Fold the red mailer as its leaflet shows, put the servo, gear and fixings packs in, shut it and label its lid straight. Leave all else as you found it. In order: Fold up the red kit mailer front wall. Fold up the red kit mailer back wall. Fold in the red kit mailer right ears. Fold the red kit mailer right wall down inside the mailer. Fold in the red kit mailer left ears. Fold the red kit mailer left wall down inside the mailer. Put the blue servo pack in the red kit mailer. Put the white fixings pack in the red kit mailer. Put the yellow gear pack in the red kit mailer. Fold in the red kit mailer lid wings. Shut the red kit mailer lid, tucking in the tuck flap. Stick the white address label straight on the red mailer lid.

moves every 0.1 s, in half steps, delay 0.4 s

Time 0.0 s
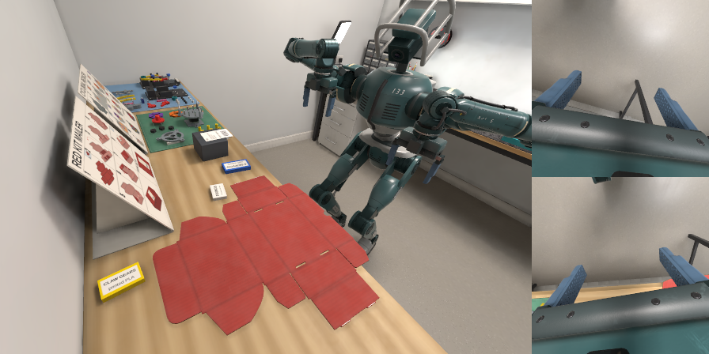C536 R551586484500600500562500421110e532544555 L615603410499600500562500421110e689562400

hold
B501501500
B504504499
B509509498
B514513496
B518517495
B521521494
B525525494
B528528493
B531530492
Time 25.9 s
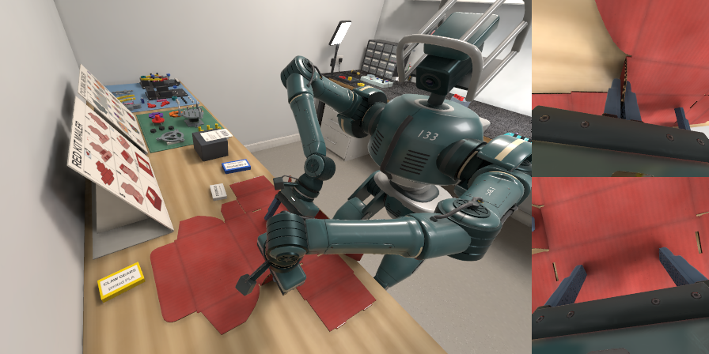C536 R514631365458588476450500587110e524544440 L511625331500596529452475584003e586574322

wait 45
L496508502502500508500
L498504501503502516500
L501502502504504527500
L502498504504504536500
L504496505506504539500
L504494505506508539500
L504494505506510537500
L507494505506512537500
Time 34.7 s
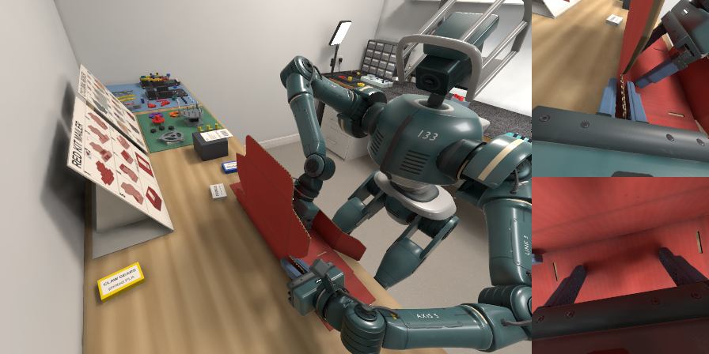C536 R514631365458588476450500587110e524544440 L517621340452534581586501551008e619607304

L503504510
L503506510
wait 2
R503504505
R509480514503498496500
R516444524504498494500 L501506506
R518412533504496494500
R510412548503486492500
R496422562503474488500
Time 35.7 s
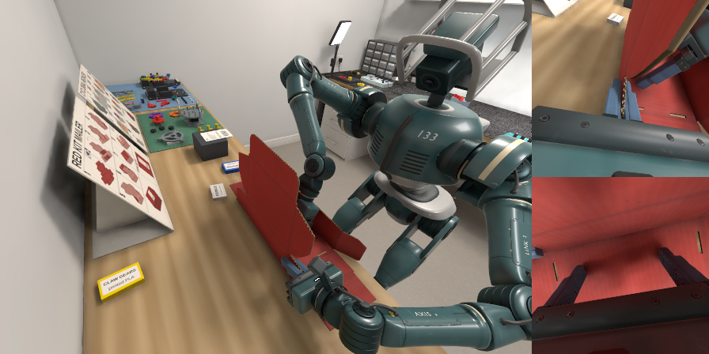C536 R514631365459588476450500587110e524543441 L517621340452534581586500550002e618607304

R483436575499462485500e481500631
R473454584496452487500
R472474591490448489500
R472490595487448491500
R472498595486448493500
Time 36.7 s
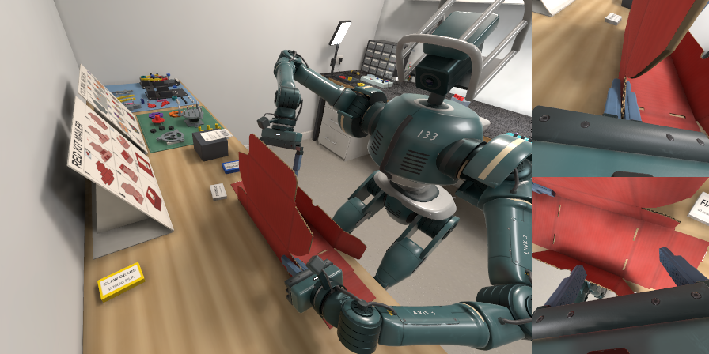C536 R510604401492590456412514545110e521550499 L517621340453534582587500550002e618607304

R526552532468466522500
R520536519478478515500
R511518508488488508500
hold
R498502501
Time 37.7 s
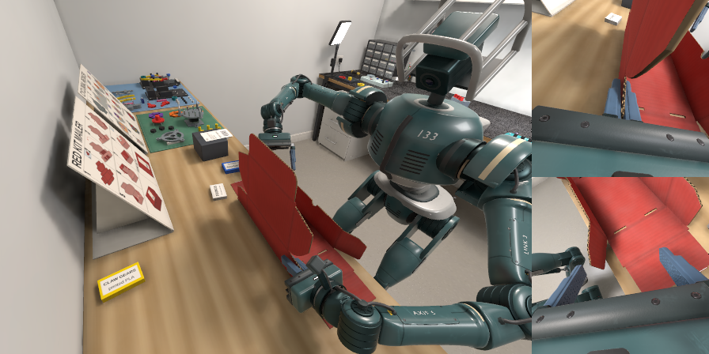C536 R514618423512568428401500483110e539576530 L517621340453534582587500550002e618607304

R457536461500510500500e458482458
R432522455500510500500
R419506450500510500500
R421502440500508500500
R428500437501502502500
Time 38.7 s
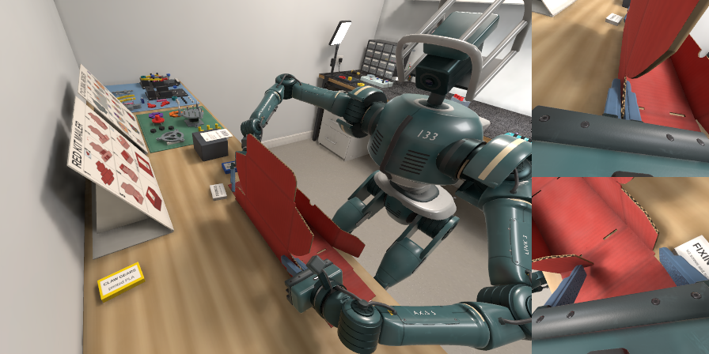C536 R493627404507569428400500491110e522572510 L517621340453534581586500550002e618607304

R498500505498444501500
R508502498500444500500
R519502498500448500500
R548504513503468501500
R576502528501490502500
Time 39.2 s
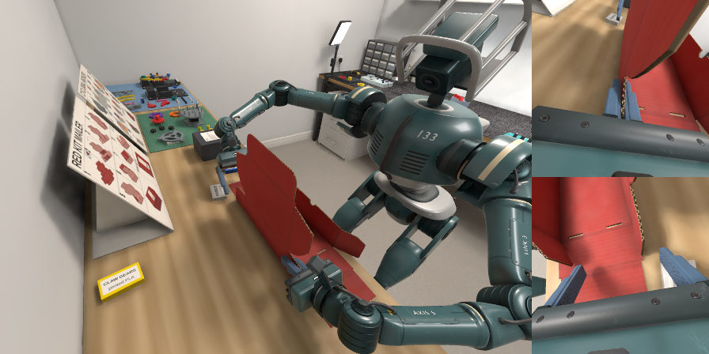C536 R488627407536568436413500451110e515575498 L517621340453534581586500550002e618607304

R582500527500508500500e525490579
R573500514499516498491e528488568
R556500502499522498500 Le503500496
R533500491502526499481
R508498479500526500500
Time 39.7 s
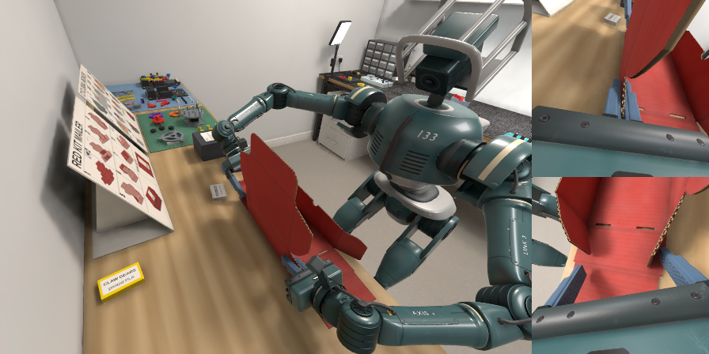C536 R500627411555568452434499425110e514576493 L517621341454534582587500549002e618607305

R490502474499526498483
R483502473499524498500
R484500472500518500483
R489500472500510500500
R493500472500504500486
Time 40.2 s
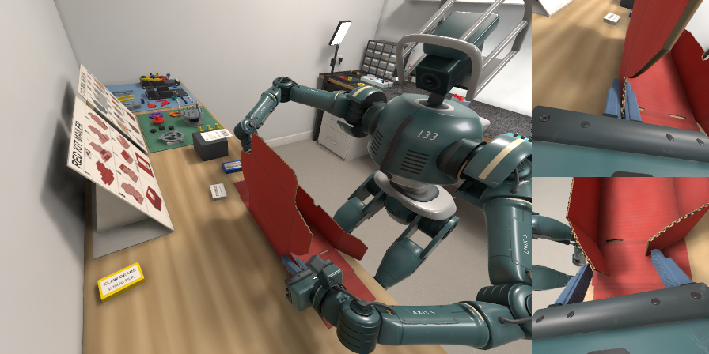C536 R510627409544568442421499439089e519574506 L517621341454534582587499549002e618606304

R507502463
R516502455500500500511
R522500454
R522500458500500500519
R521500465
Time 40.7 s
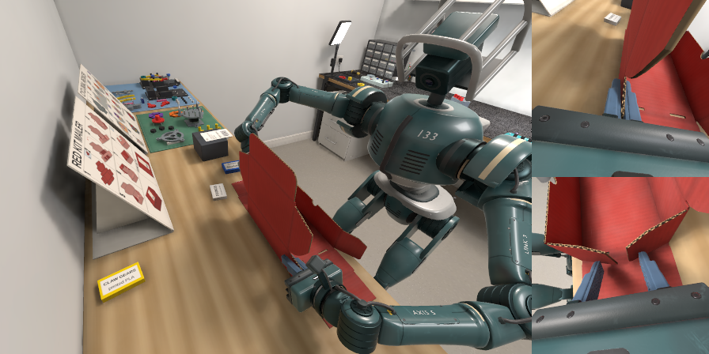C536 R506627401536568436413500451053e517573503 L517621341454534582587499550002e618606304

R518500472500500500517
R513500476
R510500480498500501511
R509500482
R507500488
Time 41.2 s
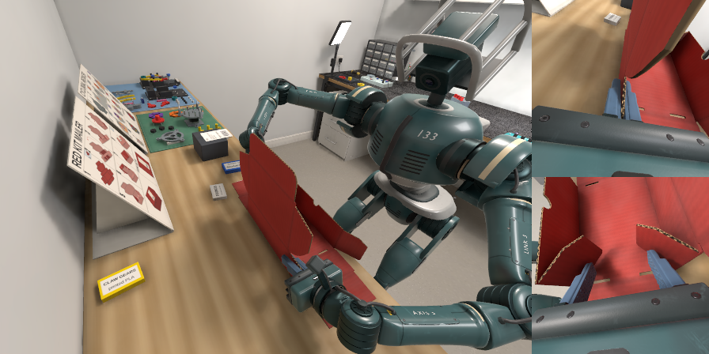C536 R512627391536568437413500451082e514573495 L517621341454534582587499549002e618606304

hold
hold
hold
hold
hold
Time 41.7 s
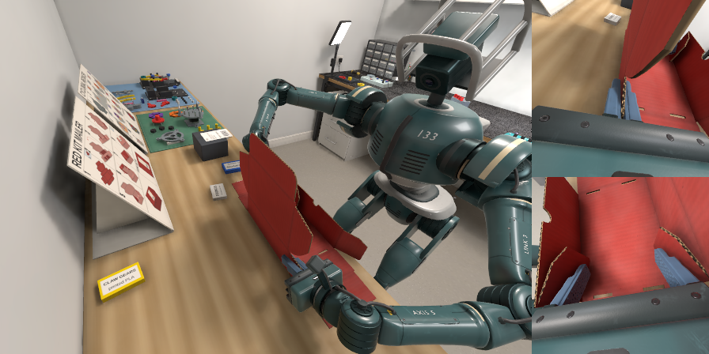C536 R514627386536568436413500451097e513572491 L517621341454534582587499549002e618606304

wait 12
R488500517500500500490
R475498536502500499490
R462494560504504498481
R454490575508508498490
R449484580522522494460
R454480571534536488460
R460476559541546485460e514454515
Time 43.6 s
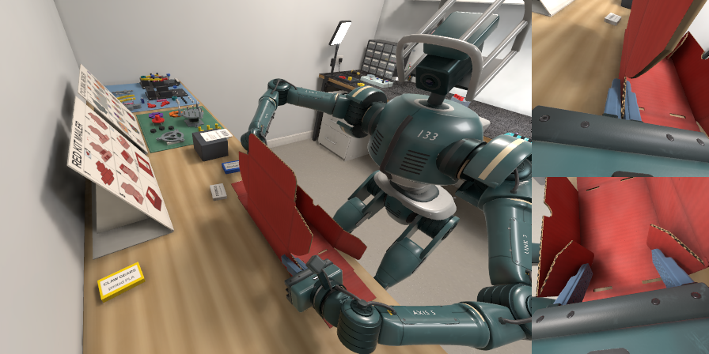C536 R512627390536568436413500451087e514573494 L517621341453534582587499550002e618606304

R465478548543550484460e510450502
R469480541541552483460e505464497
R471482541534554479460e507472501
R471488542525558477461e510484511
R471492542515560475500 L499506498500500500500
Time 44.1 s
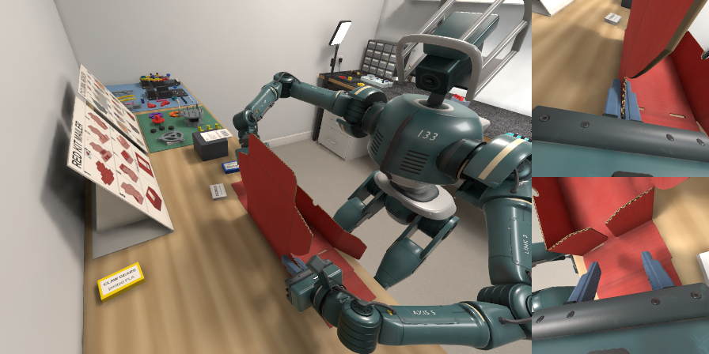C536 R501623408529577443405513470062e519567505 L517621341453534582587499550002e618606304

R471498541506562475500
R472500538500562476500 L499506498503500501500
R473502537495564476500 L501506497504500505500
R477510535495560476500 L501506497507498505500
R481532529497550479500 L501506497508498507500
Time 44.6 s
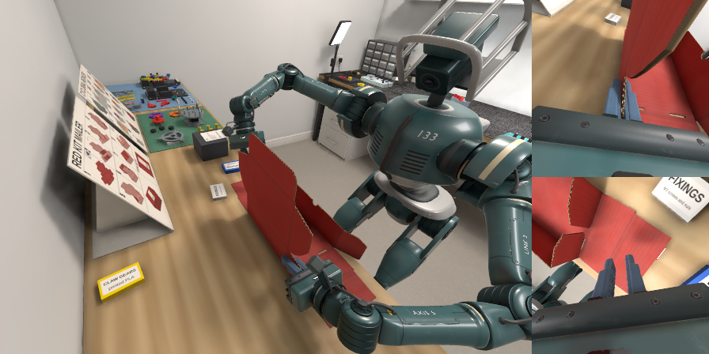C536 R492618421519587456412536532013e522561507 L517621341454534582587499550002e618606304

R486552518498536487500 L502506495510500506500
R494554505499518494500 L502508495512500507500
R499542498499506498500 L502510495512500507500
R499522498 L501512497512500506500
R499508498 L501514497
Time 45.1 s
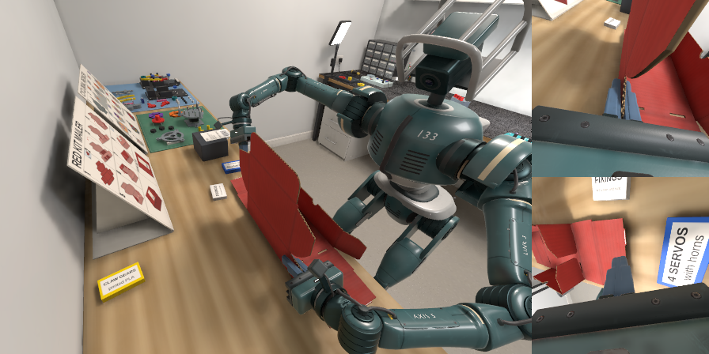C536 R486621431510583445451553570000e528566517 L517621340453530583587500550002e618608305

L501516497506500504500
hold
hold
hold
hold
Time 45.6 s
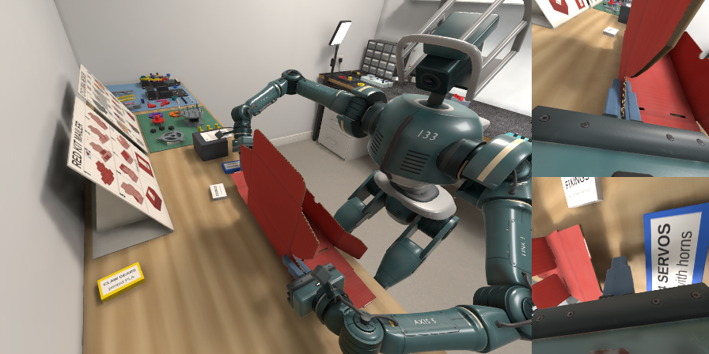C536 R485630431508582443459555573000e528569518 L517620340452523585587499549002e619610305

hold
hold
R503496488
R508488474499500498510
R512478465492498493506
R514472464482498486509
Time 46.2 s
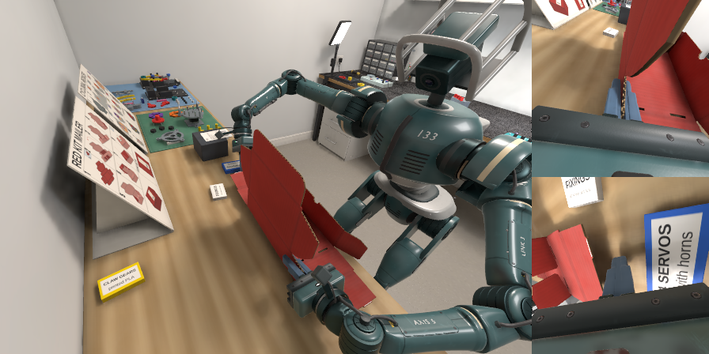C536 R485630431508582443459554573000e528569518 L517620340452522585587499549002e619610306

R511466468475496481500
R510460466472496478517
R512464461472496478500
R516472450474494479516 L500514504503500501500
R522488434482496486500 L498514505499500498500
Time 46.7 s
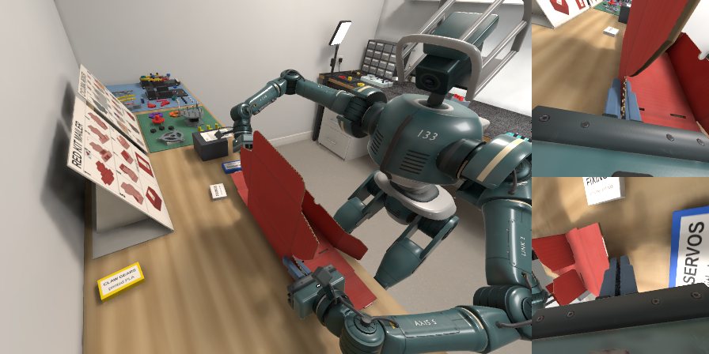C536 R488624425514576436462563567008e526569516 L518620339452523585587500549002e619610305

R527502423491498495513 L499510507499502498500
R531502421497500499500 L497510508496502497500
R532498423 L497508508495500498500
R529496435511504508500e484468461 L497508508492500497500
R522496454519508517500e493446466 L497508508492502497500
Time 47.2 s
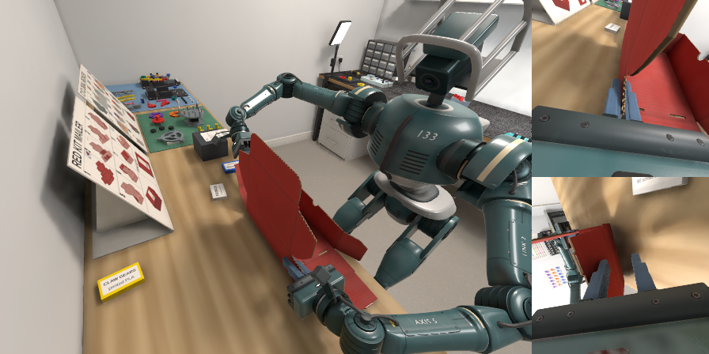C536 R491617414527558423471581551033e523571512 L517621339452525584587499550002e619609305

R517496465523510525500 L497508508493502495500
R515498471522512527500e502438466 L499508507491500495500
R517502470520514528500e501448464
R517510474520514528496e499456461 L498508510491502495500
R510516484519512531500e500462462
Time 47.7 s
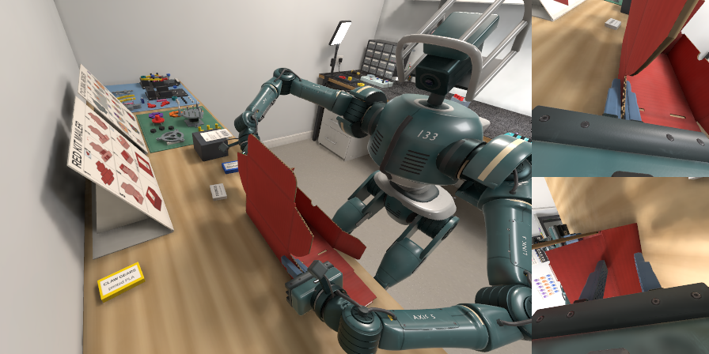C536 R499616395520566428467574559042e518564502 L517621340453530583587499550002e618608305

R503520492520510533493e501468464
R501524497521510530500e496482464
R501532497525508528500e489498459 L498506505
R503542496529504524500e483510446
R503554496534502519505e483508433
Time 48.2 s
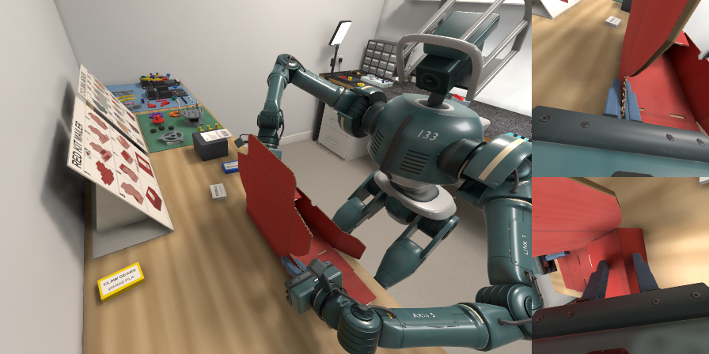C536 R502617389492580440457551574035e519551493 L517621340453531582587499550002e618607305

R504556494533500518500
R502544495533500518503
R501534497527500514500
R499524498518500509460
R497518504508500503460
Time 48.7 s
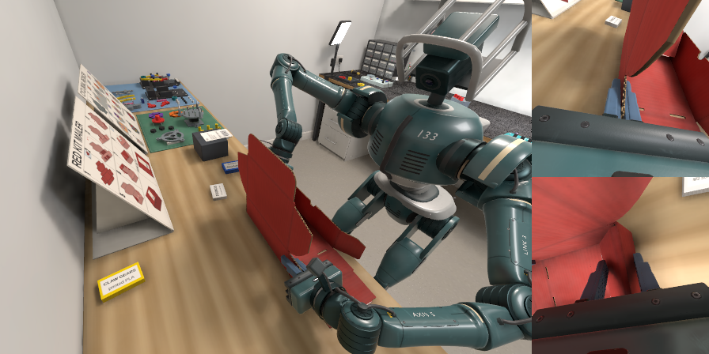C536 R503624389469587462452520585041e517549481 L517621340453532582587499550002e618607305

R494512510502500499490
R494508510499498498490
R492506515500500500490e493514519
R491504513500500500490e493518519
R493502508503500501490e494516512
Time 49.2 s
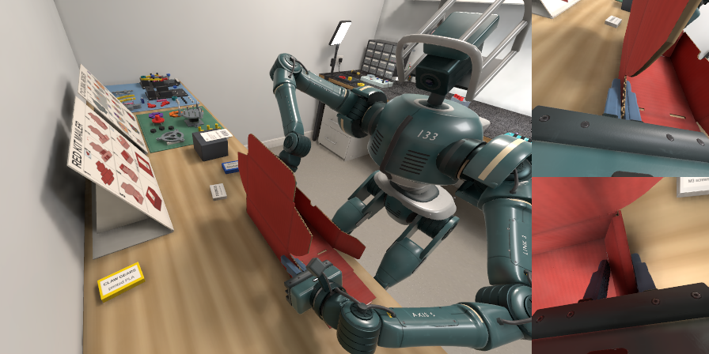C536 R502629389460589478451500587033e516547468 L517621340453532582587499550002e618607305

R495500504503500501490
R496500502502500504490
R497500499502500504491
R499500498501500502492
R498500496501500502494
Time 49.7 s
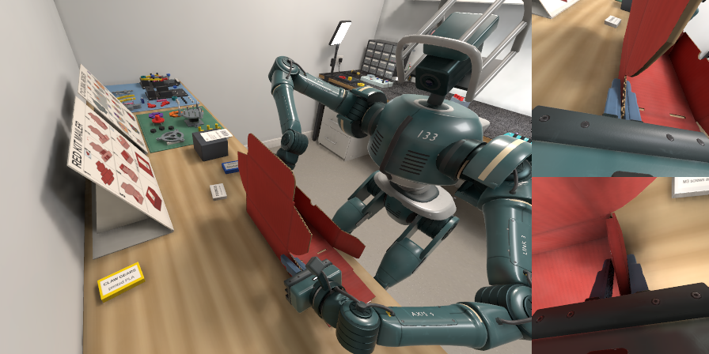C536 R501629391462589477451501587019e515550472 L517621341453532582587499550002e618607305

R500500496501500502495
hold
hold
R500510496498500501509
R500520496
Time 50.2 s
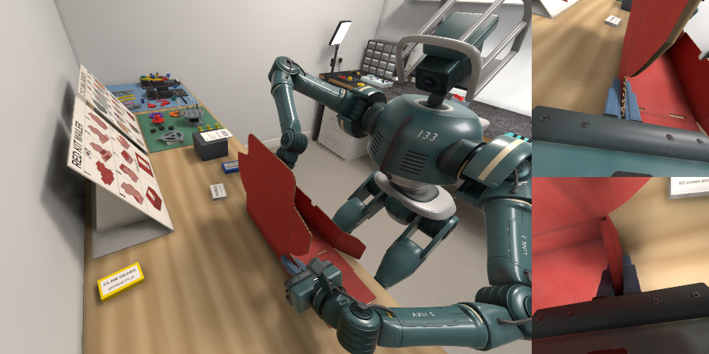C536 R501629392461589478451500587009e515550472 L517621340453532582587499550002e618607305

R500526496
R500530496500500500509
R500534496
R498536496
R498540496497500504500
R497544495
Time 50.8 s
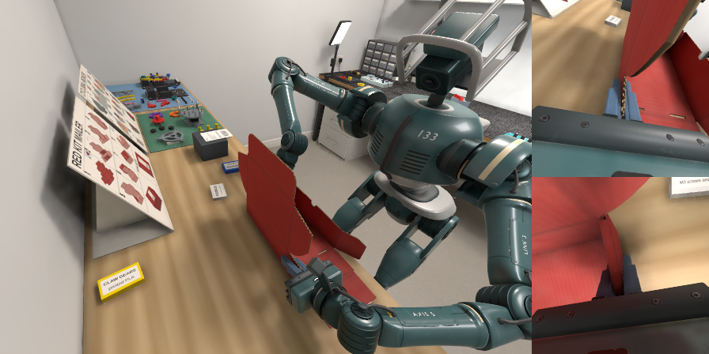C536 R501629392461589478451500587010e515550471 L517621340453532582587499550002e618607305

hold
R496538495495500509512
R496522495
R494504496
R492502497
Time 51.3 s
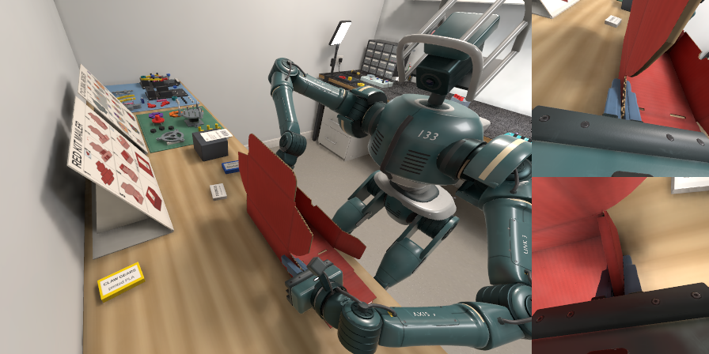C536 R502630392463591479451500587011e515551471 L517621340453532582587499550002e618607305

hold
R495506498
hold
hold
hold
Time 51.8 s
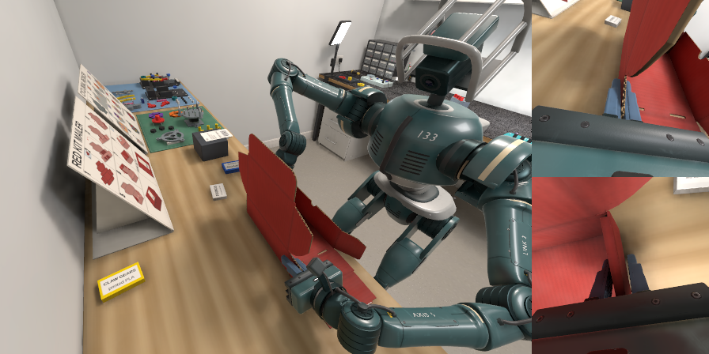C536 R502630391464591478450501586023e515551472 L517621340453532582587499550002e618607305

R497510499499502503478 L500506504495500498522
L499506503
L505504496490500494500
R498510496 L508498485485500492500
L517490470479500488500
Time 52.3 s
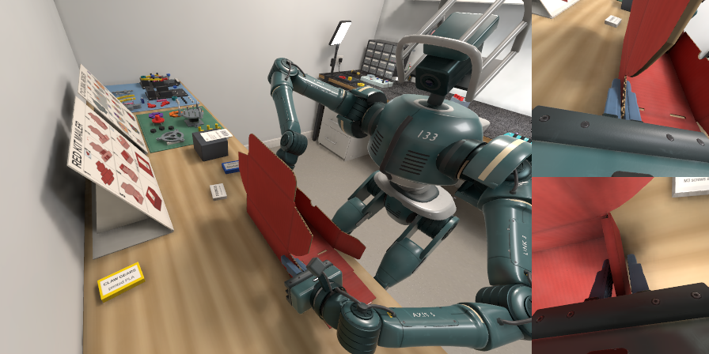C536 R501630391462590478450500586023e515551472 L517621340453532582587499550002e618607305

R497510499497502504500 L524486457472502482500
L529486453469502482500
L529488455469500482500
L528488456469500482500
L529486455470500483540
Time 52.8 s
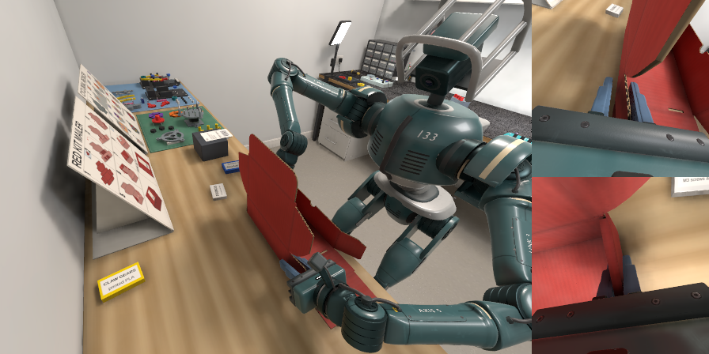C536 R501630392462590478450500587009e515551472 L519621338455543578587500550024e619603302

L543486460473498484540
L555488467479492488540e549466481
L566492490495486498540
L574498516511480508540
L577502536517476512540
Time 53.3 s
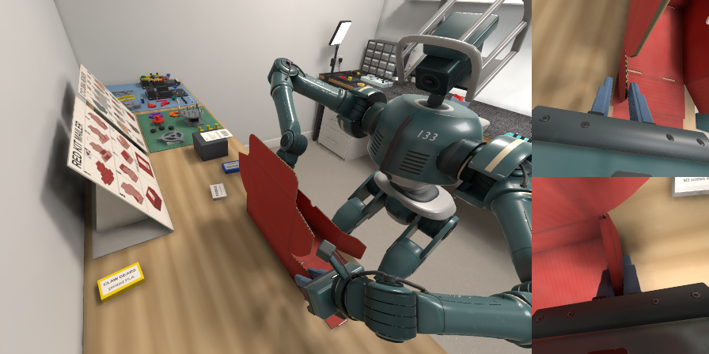C536 R501630391462590478450500587009e515551472 L527617325465570562587500550024e621591298

L578502547516476510540
L577502554509476505540
L574504558504478503532
L557504550501484502500
L541506536502490499500
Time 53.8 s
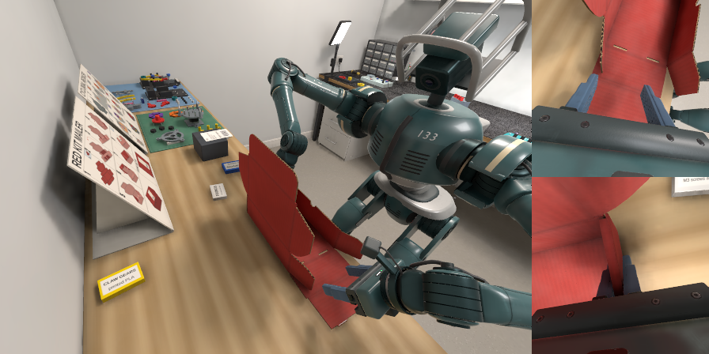C536 R501630391462590478450500587009e515551472 L545616325456572554578501562069e644588294

L519504517502494499500
hold
L500500500
hold
L498504501
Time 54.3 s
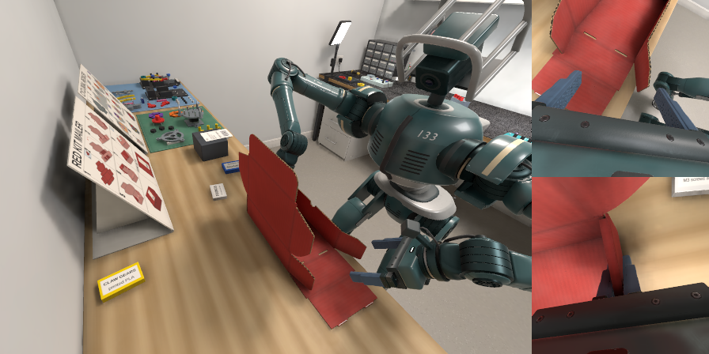C536 R501630391462590478450500587009e515551471 L563617338444568548566501575110e667584296

L493520503
L486536507499496498500
L470546501499492498500
L452548492500490500500
L436534473500492500500e449520491
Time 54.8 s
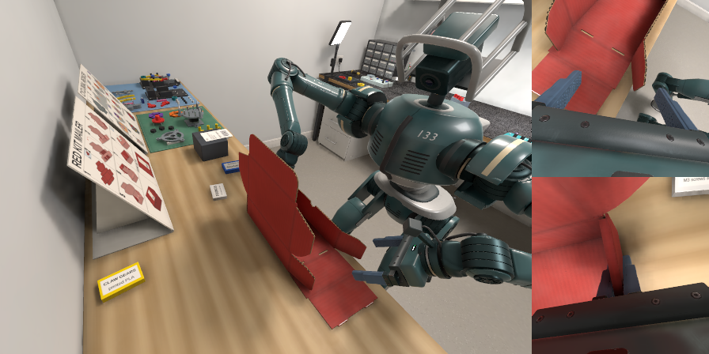C536 R501630391462590478450500587009e515551471 L563618339444568547565500576110e668584297

L424514457500492500500e438514492
L414504455500492500500e429514494
L413504462
L425500469498506501500
L448500474498520501500
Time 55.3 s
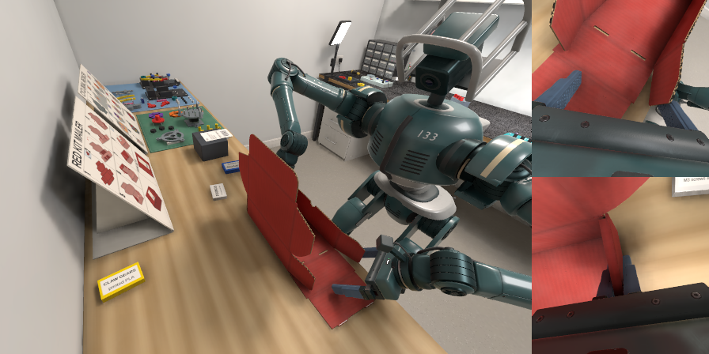C536 R502630391462590478450500587009e515551471 L551628336442568544560500580110e659589295

L479500475500536500500
L506500475500548500500
L516500477500552500500
L514500482500552500500
L505500496503552501500
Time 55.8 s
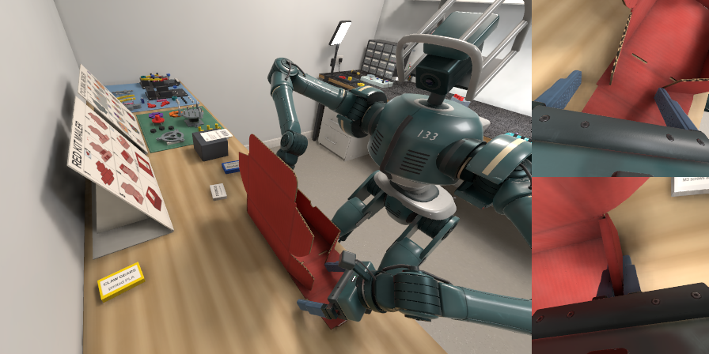C536 R501630391462590478451500587009e515551471 L533628328444569546564500577110e640593295

L501502506502550499500
L515504522500542500500
L535502536500530500500
L549502547
L556500553500498500500
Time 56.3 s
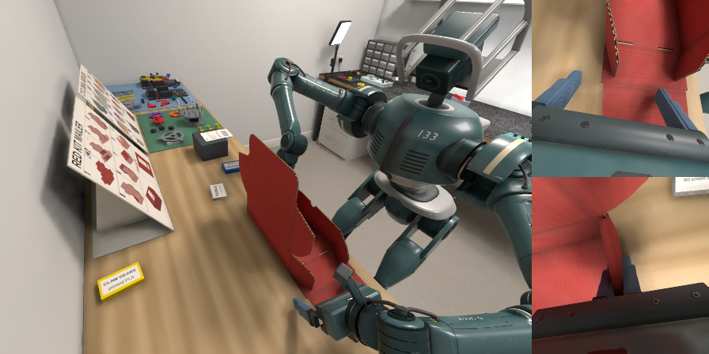C536 R502630391462590478450500587009e515551471 L535627323474568569594500535110e626595298

L552500557500488500500
L538500553500482500487
L507500532500476500500e534492493
L476500509500474500481
L458500496500472500500
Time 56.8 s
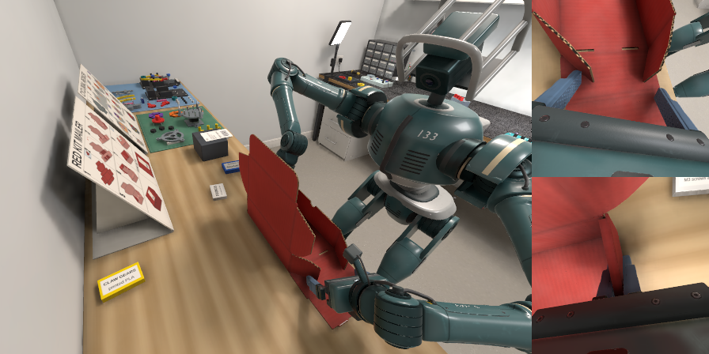C536 R502630391462590478450500587009e515551471 L545628333486568572598501519110e629596297

L455500493500474500484
L463502498500480500500
L475502503500488500484
L483502510500494500500
L484500519500498500490
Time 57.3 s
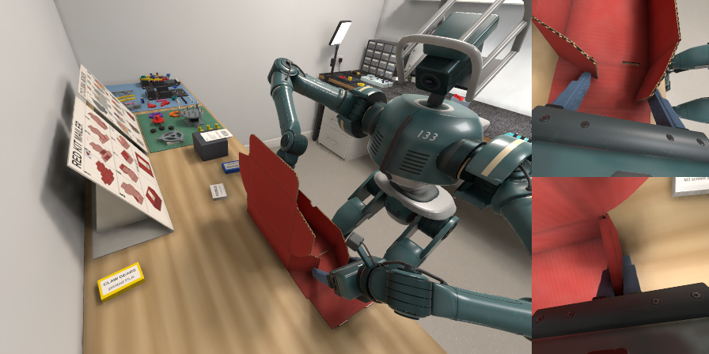C536 R502630391462590478450500587009e515551471 L544627340469568566591501542080e637595296

L482500533
L477502544500500500513
L474502543
L476500538500500500524
L482500528
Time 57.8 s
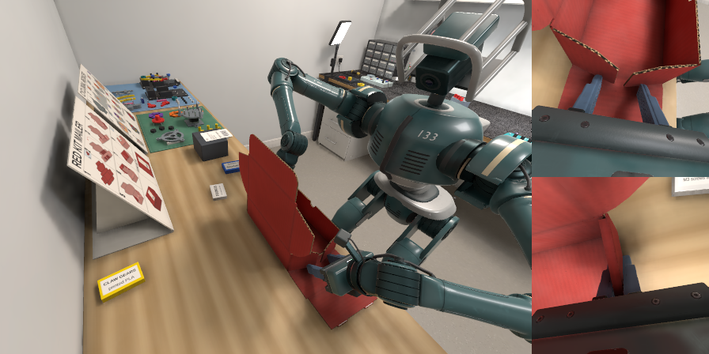C536 R502630391462590478451500587009e515551471 L539628342464568563587500549053e633595296

L485500525501500502518
L486500522
L487500519502500499509
L492502515
L494502510
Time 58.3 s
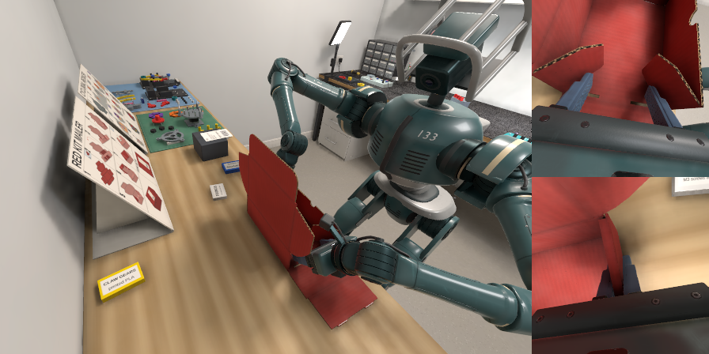C536 R502630391462590478451500587009e515551471 L533628352464569563587500549083e626596298

hold
hold
hold
hold
hold
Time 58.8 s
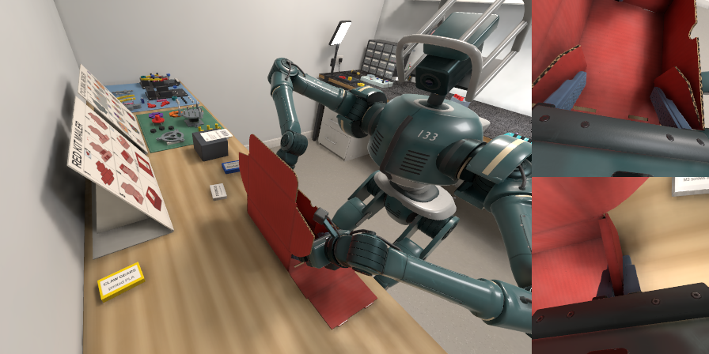C536 R502630391462590478451500587009e515551471 L531628356464568564587500549097e623597299

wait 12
L507500483500500500490
L520498464500498500490
L533494440499496498483
L541490423498494492460
L541484418495480480460e548466484
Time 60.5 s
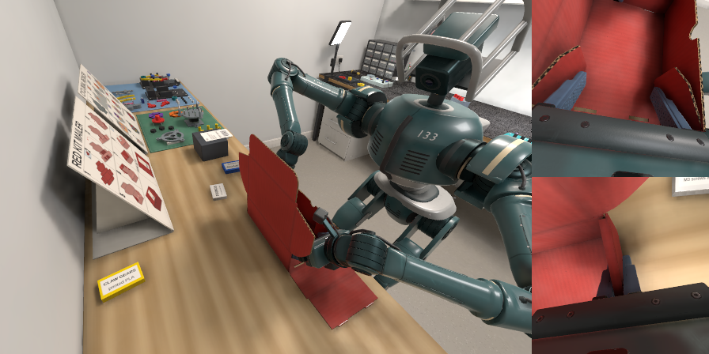C536 R502630391462590478450500587009e515551471 L531628356464568564587500549097e623597299

L537480425493466466460e533454486
L532478436491456458460
L524478449492452455460
L521480455495450456460
L519484456499448461462
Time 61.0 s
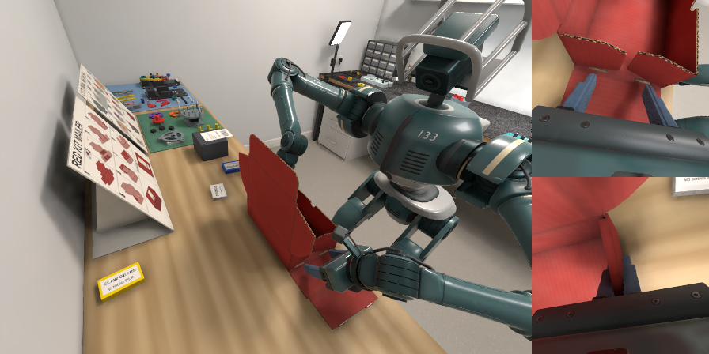C536 R502630391462590478450500587009e515551471 L539625340464572560583495556065e634593296

L521488455507444468500
L523492456512440474500
L521496457518440482500
R496510500495502503500 L520500459521440488500
R494510501491502500500 L520502459523438491500
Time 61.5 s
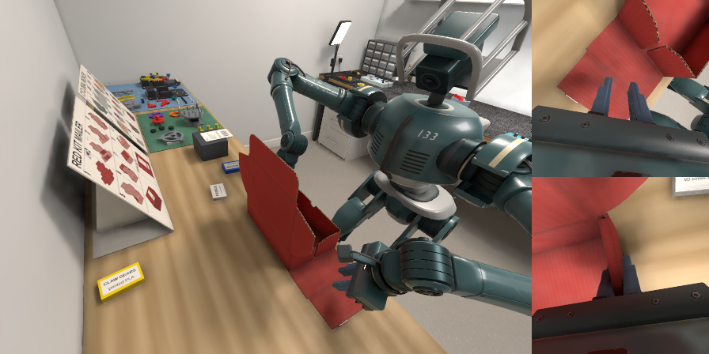C536 R502630391462590478450500587009e515551471 L546620325473587541543473586020e636583294

R494510501488502499500 L519506460521440492500
R495510503488502499500 L515524466519446493500
R494510501488502499500 L511542477515458495500
R494512501490502498500 L505546487510476497500
L501538497
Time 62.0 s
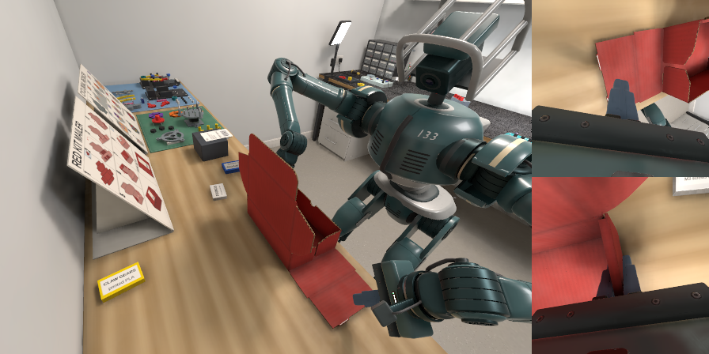C536 R502630391463590476450503587009e515551473 L552618314464585539486454588000e647582293

R496512500496502502500 L498524501
hold
L498502501499500498500
hold
hold
